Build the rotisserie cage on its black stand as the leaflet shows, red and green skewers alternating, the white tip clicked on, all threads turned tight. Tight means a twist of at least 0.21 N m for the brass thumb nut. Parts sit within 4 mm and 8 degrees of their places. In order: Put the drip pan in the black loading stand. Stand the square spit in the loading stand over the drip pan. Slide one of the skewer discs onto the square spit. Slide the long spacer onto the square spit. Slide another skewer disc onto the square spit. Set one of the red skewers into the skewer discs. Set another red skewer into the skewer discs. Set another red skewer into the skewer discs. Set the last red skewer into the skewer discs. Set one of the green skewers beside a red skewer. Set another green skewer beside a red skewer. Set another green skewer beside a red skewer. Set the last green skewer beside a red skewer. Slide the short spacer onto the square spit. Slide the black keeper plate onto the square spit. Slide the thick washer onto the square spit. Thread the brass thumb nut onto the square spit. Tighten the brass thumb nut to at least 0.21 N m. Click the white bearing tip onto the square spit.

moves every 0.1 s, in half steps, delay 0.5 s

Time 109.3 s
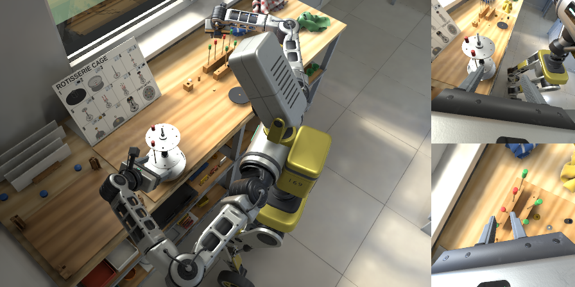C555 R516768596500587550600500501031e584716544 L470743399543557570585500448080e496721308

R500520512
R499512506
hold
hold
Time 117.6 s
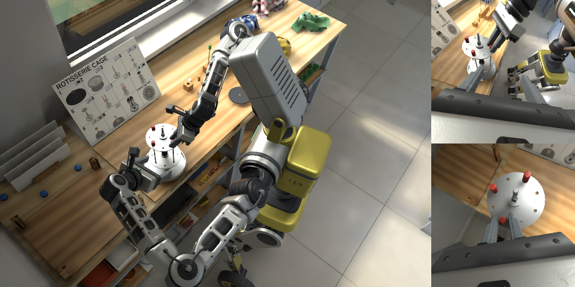C555 R477763436451587499499500600024e528690499 L470743399543557570585500448080e496721309

R529498602500530500500
R526506607500530500500
R524506607502532500500e556506556
R524506607502532500500e559508551
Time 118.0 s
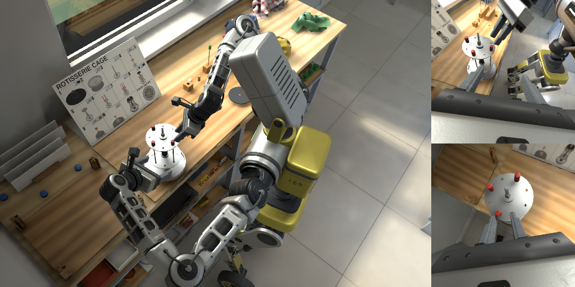C555 R482755440450587501504501600031e533687503 L470743398543557570585500448080e496721309

R526506607500532500500e563514550
R528506607500532500500
R526506607502530498500
R526504607502530498500
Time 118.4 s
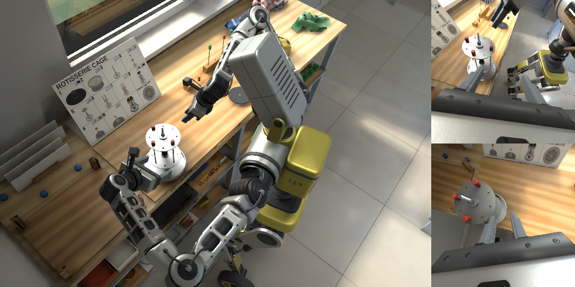C555 R489755465452587514528501596031e548686519 L470743399543557570585500448080e496721309

R526504607502532500500e564526536
R528506607502532500500e563526530
R528506607502532500500e560532527
R525504605500532500500
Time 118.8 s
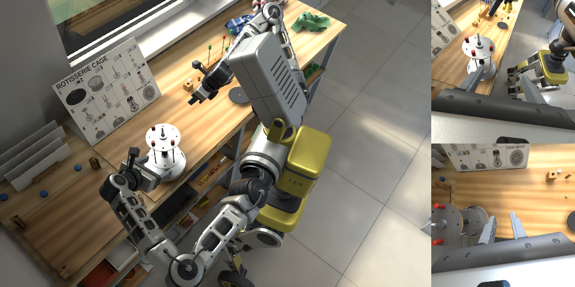C555 R495756489457587524550501587031e562691530 L470743399543557570585500448080e496721308

R525504605500532500500e552550524
R528504607502532500500
R528506607502532500500
R527506605502530500500
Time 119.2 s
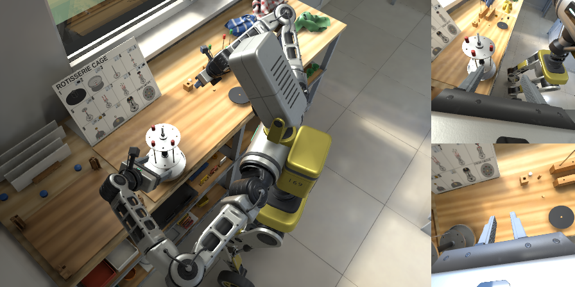C555 R500757509463587533567500575031e573696536 L470743399543557570585500448080e496721308

R527506605502530500500e528538509
R527506605502532500500
R529504604500532500500
R527504605500532500500
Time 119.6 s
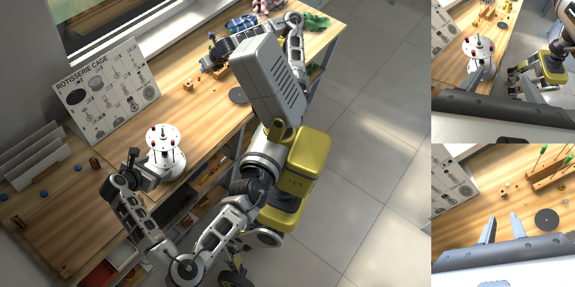C555 R506758533472587541582500557031e585706541 L470743399543557570585500448080e496721308

R527504605502532500500
R527504603502530502500
R527504603502530502500
R527504605502532500500
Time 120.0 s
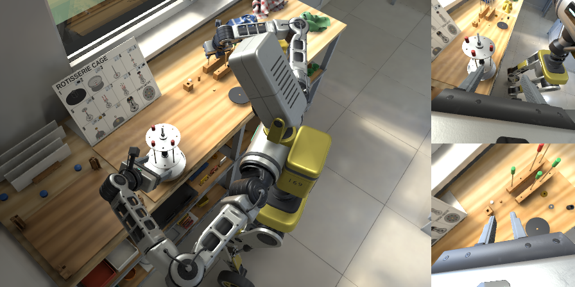C555 R513760558484587547594500533031e593714543 L470743399543557570585500448080e496721308

R527504603502530500500
R526504599502530500500
R522508589502528502500
R512516559502518502500
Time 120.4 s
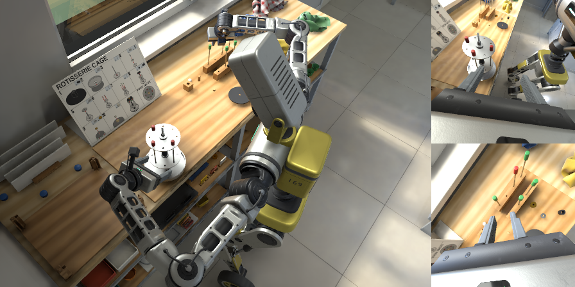C555 R518761578493587549599500513031e593716543 L470743399543557570585500448080e496721308

R504524528
R500516508500502500500
R500506502
hold
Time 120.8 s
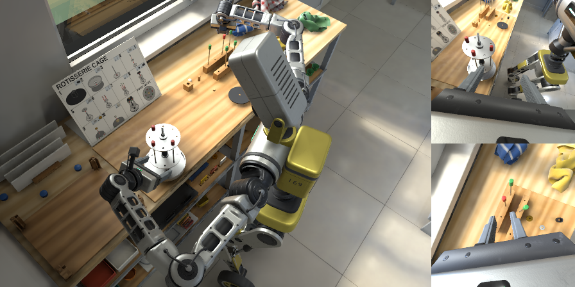C555 R525762601506587550599499489031e588716543 L470743399543557570585500448080e496721308

hold
R499514506
R501528514
R502534518
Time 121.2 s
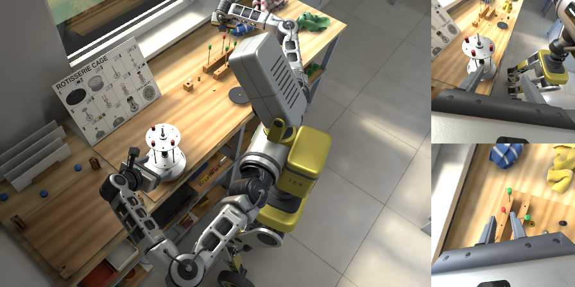C555 R526766606509587549599500483031e584717544 L470743399543557570585500448080e496721308

R502536518
R502534518
R503532516
R503526514
R502520512
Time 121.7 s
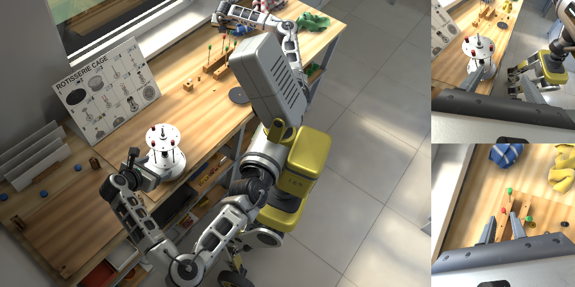C555 R526769608509587549599500483031e583717544 L470743399543557570585500448080e496721309

R499510506
hold
R500500500
R500500500500500500470
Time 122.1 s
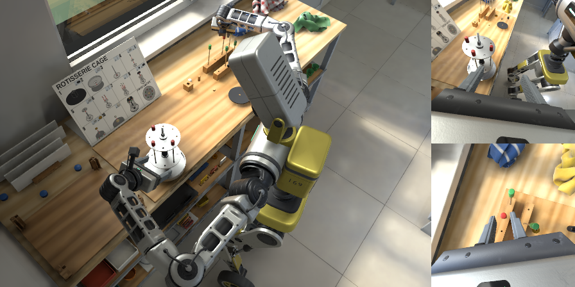C555 R527777612509587549599500483031e580720544 L470743399543557570585500448080e496721309

hold
R500500500
hold
hold
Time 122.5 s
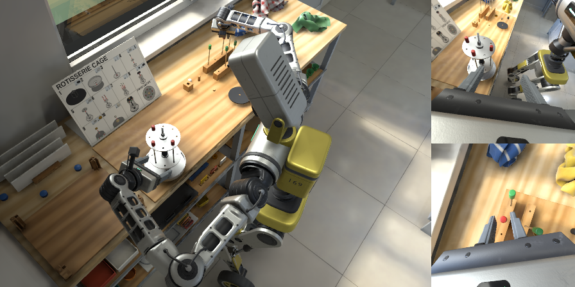C555 R527779613509587549599500483031e580721544 L470743399543557570585500448080e496721309

hold
R500476500
R500452500
R499430494500498500500
R495422485500496500500
R484436452500486500500
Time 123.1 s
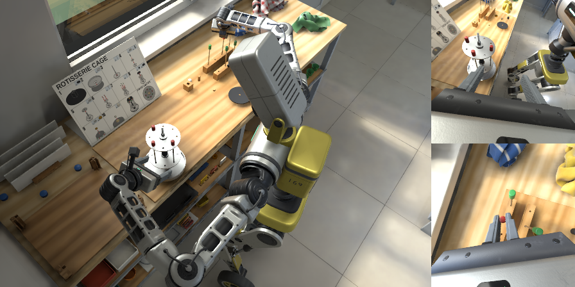C555 R527779613508587549599500483013e580721544 L470743399543557570585500448080e496721309

R474456420500478500500e538484498
R468468404500474500500e538486496
R465474399500472500500e526496499
R465478399500470498500e520498498
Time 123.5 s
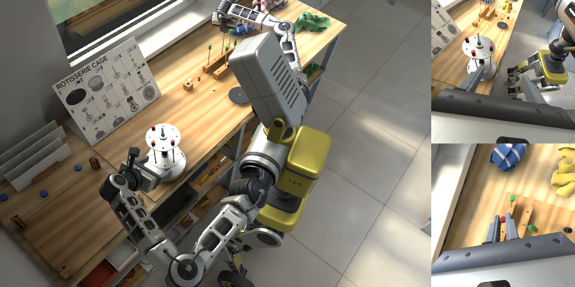C555 R526765612507587549599500485013e582717544 L470743399543557570585500448080e496721309

R465478399498470498500
R465476397498472500500
R463476397498472500500
R463476397500470500500
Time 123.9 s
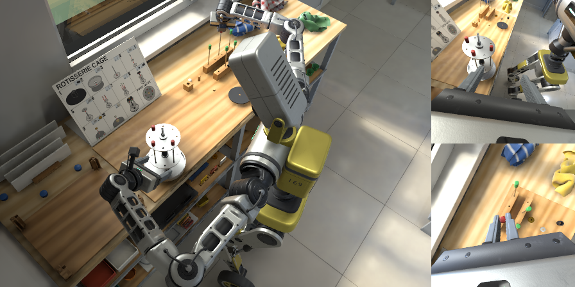C555 R520757593498586551600500504013e590715543 L470743399543557570585500448080e496721309

R464476395500470500500
R464476395498470500500e478474494
R465476397498470498500e474468493
R465476397498470498500e468470492
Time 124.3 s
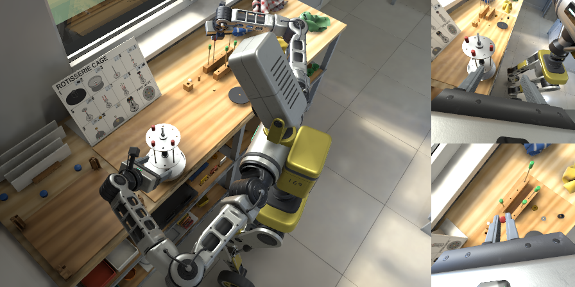C555 R513752573488586549597500523013e591714543 L470743399543557570585500448080e496721309

R464476395498472500500e463468489
R465476397500472500500e458466486
R465474397500470500500e456464482
R465476397498470500500e455464480
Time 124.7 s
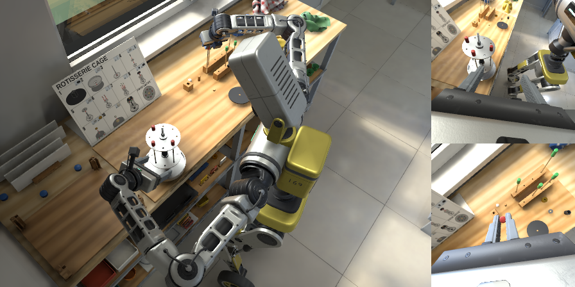C555 R505747551478586545590500544013e588710542 L470743399543557570585500448080e496721309

R467476397498470500500
R467474397500470500500
R464474395500470500500
R464474395500472500500
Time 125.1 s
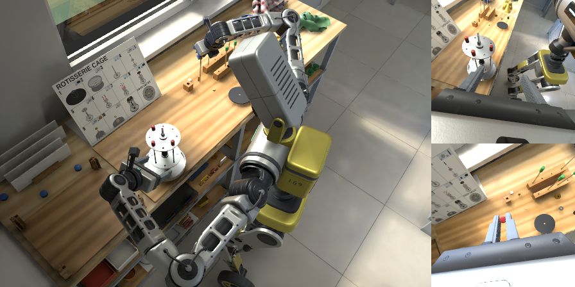C555 R498741528469586540578499563013e580703540 L470743399543557570585500448080e496721309

R467476397498472500500e449466459
R469476396498470500500e450466455
R467474397500470500500e450472453
R467474397500470500500e447478450
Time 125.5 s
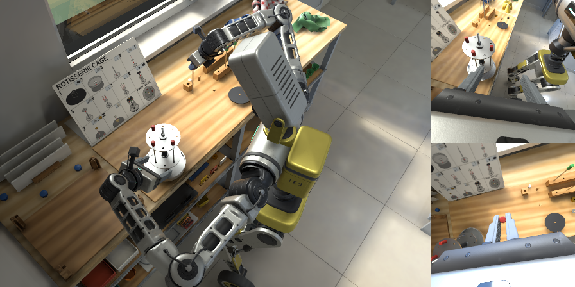C555 R490736506461586532562499579013e569695535 L470743399543557570585500448080e496721309

R467474397500470500500e448480447
R470476400498472500500e452482446
R471480408498474500500
R481496435500482502500
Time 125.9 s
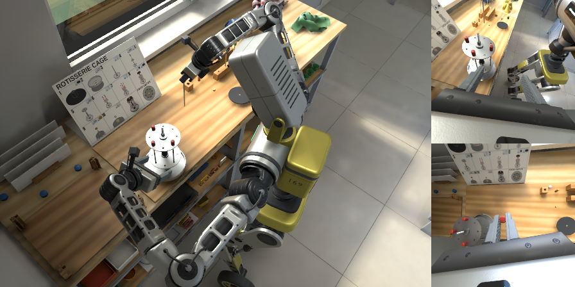C555 R483730483455587522543500590013e557688526 L470743399543557570585500448080e496721309

R489512466500490502500
R496512489
hold
hold
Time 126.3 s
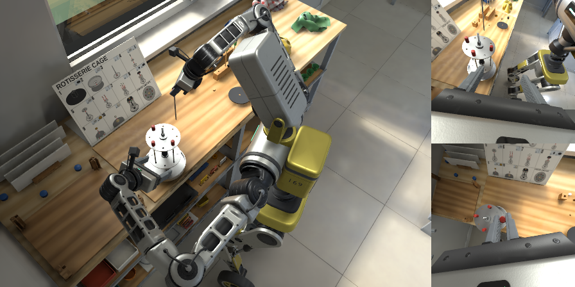C555 R476725460452587512523500597013e546683514 L470743399543557570585500448080e496721309

hold
R504506501
R506514501502500502500
R504524501
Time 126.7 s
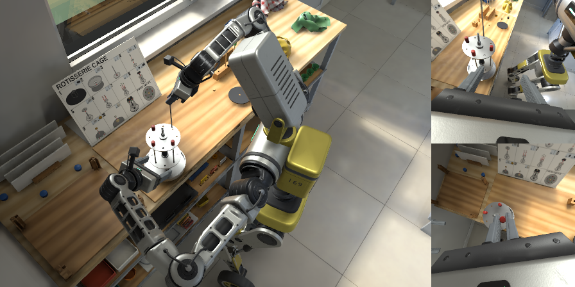C555 R474726453450586508516500599013e541683509 L470743399543557570585500448080e496721309

R502536500
R500558500
R500574500
R500584500
R502584500e482524504
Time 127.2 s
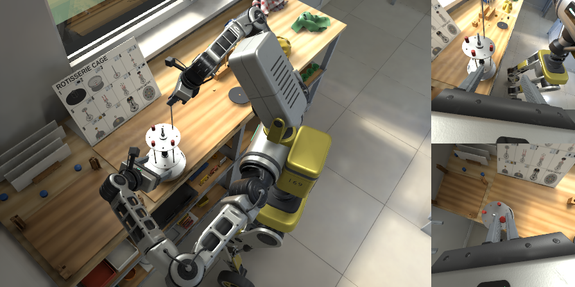C555 R475728454450586509516499599013e541683509 L470743399543557570585500448080e496721309

R502572500
R502558500
R500544500
R500534500
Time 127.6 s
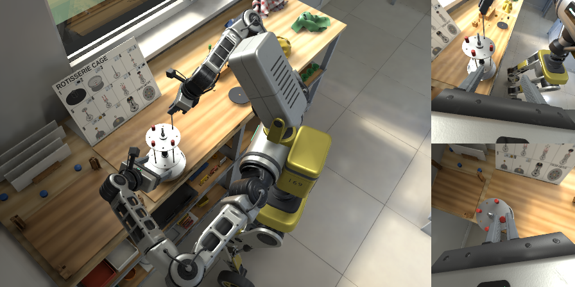C555 R475744454450586509517499599013e537689511 L470743399543557570585500448080e496721309

R500528500
R500524500
R500514500
hold
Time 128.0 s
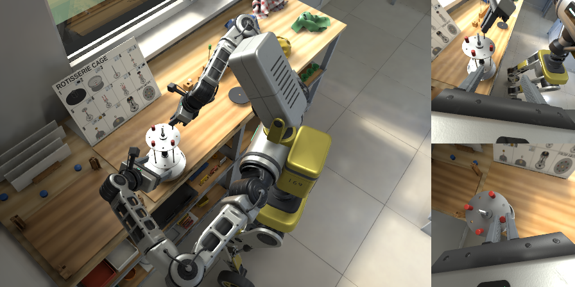C555 R475757454450586509516499599013e535692511 L470743399543557570585500448080e496721308

hold
R500500500500500500511
hold
hold
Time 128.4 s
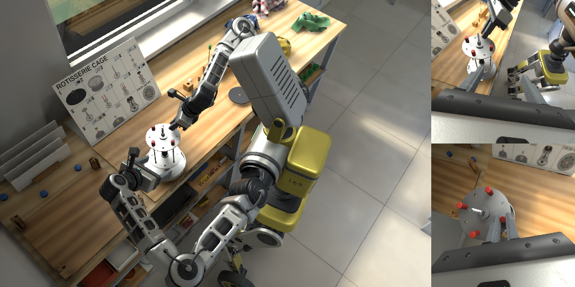C555 R475763454450586509516499599013e532695511 L470743399543557570585500448080e496721309

hold
R502496500
R512480498
R525462501500502500507
R536458527500510500500
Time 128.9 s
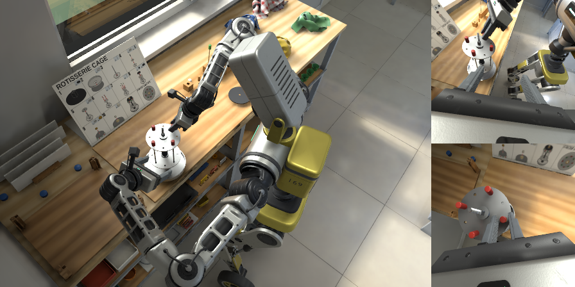C555 R475763454450586509516499599024e532695511 L470743399543557570585500448080e496721309

R544464556500520500500
R541482583500528500500e558486545
R538500598500534500500e561498549
R535508603500536500500e559510551
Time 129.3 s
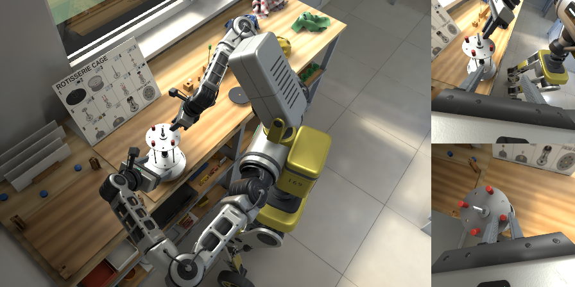C555 R477760453450586509517499599031e533695511 L470743399543557570585500448080e496721309

R536508605500536498500e561514549
R536508605500536498500e564516546
R537508603500536500500e564522542
R537506603500536500500e567524539
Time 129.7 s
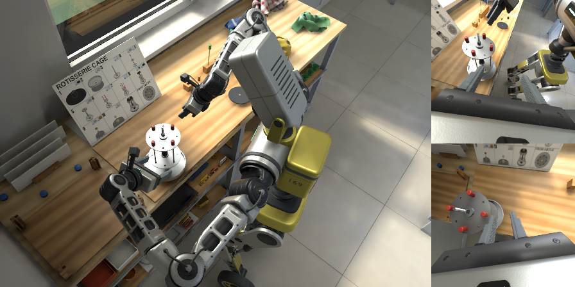C555 R487754470452586519536500593031e546691521 L470743399543557570585500448080e496721309

R537506603500534500500e566528534
R537508603502534500500e565530530
R537508603502536500500e562528524
R537506603500536500500
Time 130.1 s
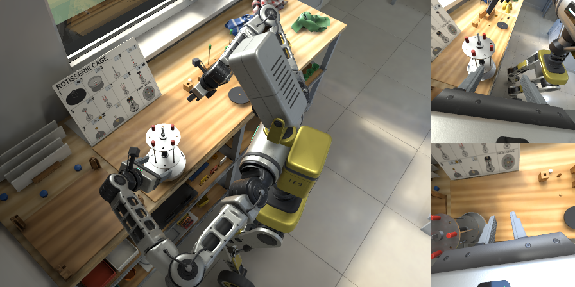C555 R494756493459586530559500580031e561695532 L470743399543557570585500448080e496721308

R537506603500536500500
R537506603502536500500
R537506601502536500500
R539508600500536500500
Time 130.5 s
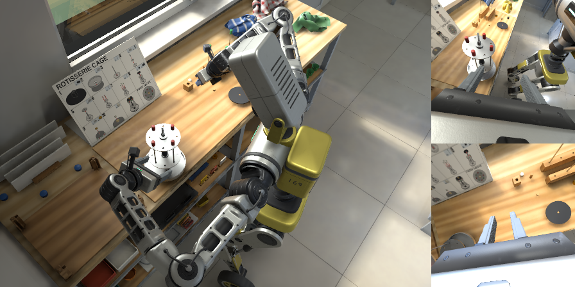C555 R503757515468586540578500562031e575701539 L470743399543557570585500448080e496721308

R539508602500534500500
R539506600500534498500e531518502
R539506600500536498500e520512500
R536506599502536500500e513518502
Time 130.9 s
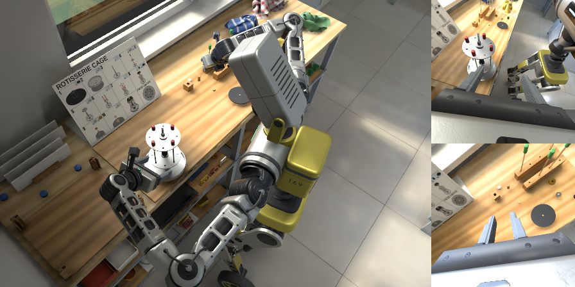C555 R510759535478586546591500542031e585707541 L470743399543557570585500448080e496721308

R536508599502536500500e509520502
R536506597500534500500
R534508587500530502500
R522518557502520502500
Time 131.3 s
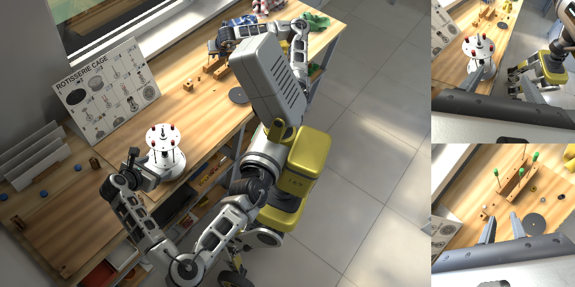C555 R518760557492587549599500517031e593714543 L470743399543557570585500448080e496721308

R509526527502510500500
R502518508
hold
hold
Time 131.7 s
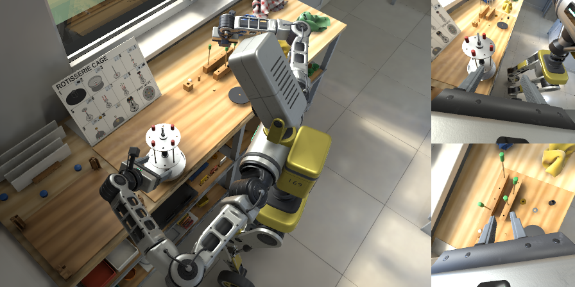C555 R526762578505587549600500490031e595717543 L470743399543557570585500448080e496721309

R499512506
R501528514
R502536518
R504534518
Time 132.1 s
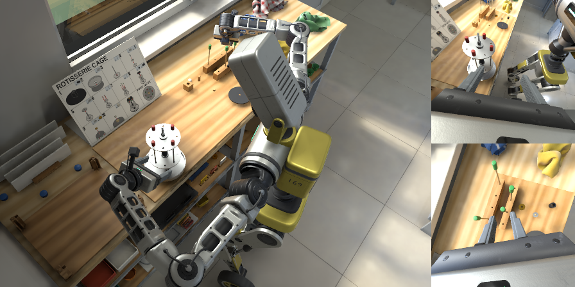C555 R529766584509586550599500483031e595719543 L470743399543557570585500448080e496721309

R504532518
R504530518
R501526516
R500520512
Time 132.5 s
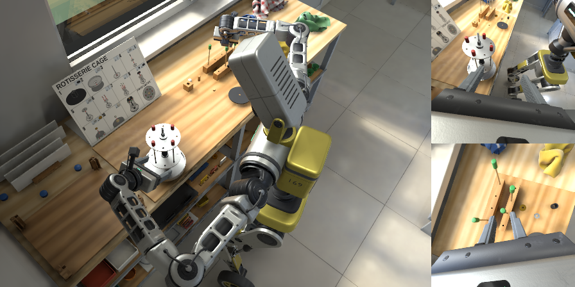C555 R529771586508586550599500483031e595720543 L470743399543557570585500448080e496721309

R501512506
hold
hold
R500500500500500500470
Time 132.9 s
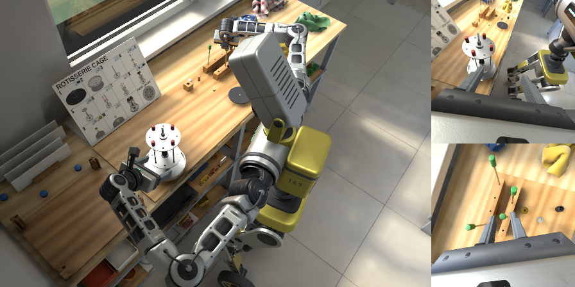C555 R530777590509586550599500483031e594721544 L470743399543557570585500448080e496721309

hold
hold
hold
hold
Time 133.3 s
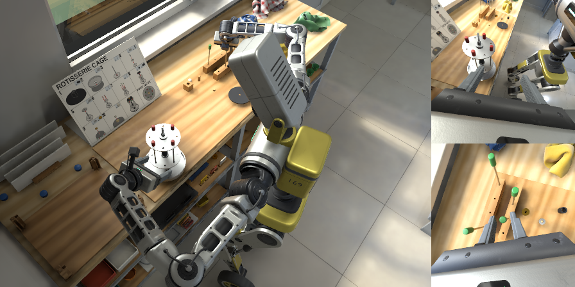C555 R530779591508586550599500483031e594721544 L470743399543557570585500448080e496721309

hold
R498476500
R498450498
R497426496
R494414491500496502500
